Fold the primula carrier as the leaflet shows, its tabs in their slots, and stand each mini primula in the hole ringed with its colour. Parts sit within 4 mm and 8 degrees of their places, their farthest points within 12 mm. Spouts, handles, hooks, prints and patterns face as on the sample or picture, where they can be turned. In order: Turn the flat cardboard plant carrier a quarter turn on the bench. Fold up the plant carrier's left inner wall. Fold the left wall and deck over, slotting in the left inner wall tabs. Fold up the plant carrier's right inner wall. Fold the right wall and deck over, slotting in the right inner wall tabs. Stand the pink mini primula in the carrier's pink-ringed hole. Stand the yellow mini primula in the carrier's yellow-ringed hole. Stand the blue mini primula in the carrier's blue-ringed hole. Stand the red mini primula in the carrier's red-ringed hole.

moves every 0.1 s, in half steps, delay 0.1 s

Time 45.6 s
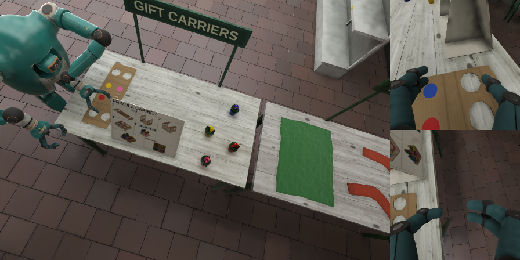C567 R350761330547587482464500407040t500470630i512528631m488528631e252695320 L382784401567567468450508414101t500559645i512442647m488441646e392714468

L500500500 B478506515
B463511525
B453513532
B449514535
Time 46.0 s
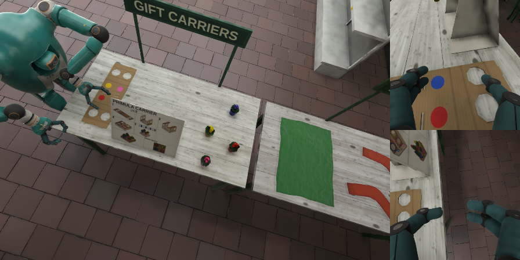C567 R349761342547587485469500405040t500470630i512528631m488528631e250695328 L376784414569567472455508411101t500559645i512442647m488441646e379714485

B453512532
B462510526
B476506517
hold
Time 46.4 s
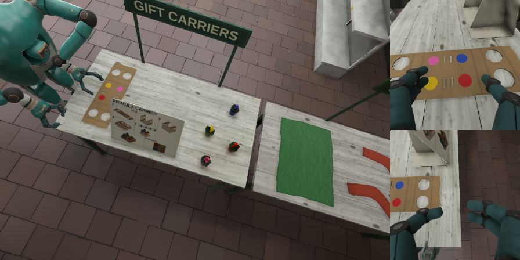C567 R342760362549586489478500402040t500470630i512528631m488528631e247695338 L363784436571567477463508407101t500559645i512442647m488441646e363714504

hold
R509506495 B500500500
R509508504503500504500 L502508490500498500500
R511512514506500507500 L499514488500498500500
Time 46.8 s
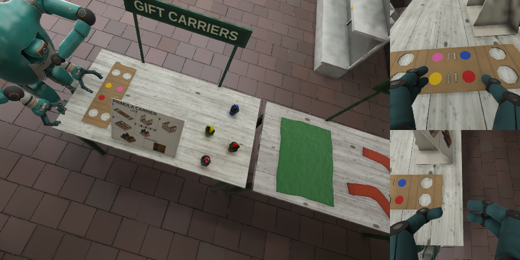C567 R344761362548587490479500402040t500471630i512528631m488528631e248695338 L363785436571567478464508407101t500559645i512442647m488441646e363715504

R528530515510500516500 L502532486500498500500
R544546514514500522500 L507548486502498501500
R552552520518500524500 L504542491
R552552525518500524500 L499528497
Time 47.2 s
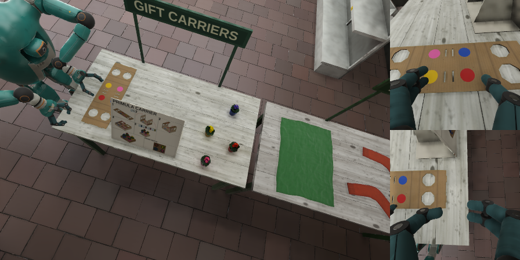C567 R349768366539592496478505403040t500471630i512528631m488528631e259696338 L363791434571567480466508406101t500559645i512442647m488441646e361720501

R552556525518498526500 L497514501
R555558524518498526500
R556558522518500526500
R553560523518500524500
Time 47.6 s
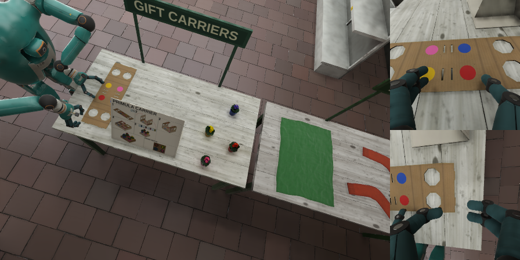C567 R360780372519598510477514404040t500471630i512528631m488528631e280702341 L363795434571567480466509406101t500559645i512442647m488441646e361722500

R539566516512500517500e569542532
R524568509506500510500
R510554502503502504500
R502536501 L500500500
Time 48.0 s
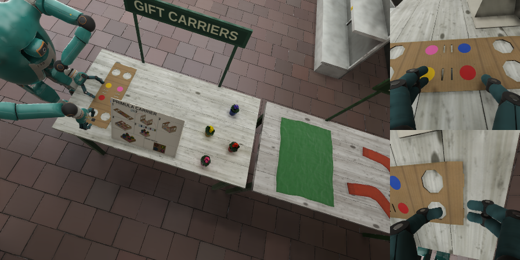C567 R368794376505598520475521405040t500471630i512528631m488528631e296712348 L363795434571567480466508406101t500559645i512442647m488441646e361722500

R500518500
hold
R501500498
hold
